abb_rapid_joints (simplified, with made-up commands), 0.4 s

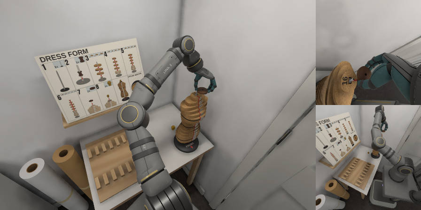R joints 12 70 -113 71 47 93 46, 238 -425 437, -1 0 -100, -82 -57 0, 40, tips 13 13 105, 20 64 106, 5 65 105. Torso joints 551. Base. Camera -1 99 830, 52 -52 -67, -71 -71 0
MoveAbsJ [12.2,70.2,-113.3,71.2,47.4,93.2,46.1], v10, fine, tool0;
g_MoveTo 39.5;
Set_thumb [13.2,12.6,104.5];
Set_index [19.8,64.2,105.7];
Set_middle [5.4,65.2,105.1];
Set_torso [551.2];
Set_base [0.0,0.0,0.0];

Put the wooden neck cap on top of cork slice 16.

MoveAbsJ [12.0,71.5,-112.9,68.0,47.0,94.2,49.2], v40, fine, tool0;
g_MoveTo 24.1;
Set_thumb [14.0,22.8,103.5];
Set_index [19.2,58.6,104.4];
Set_middle [5.5,60.1,104.1];
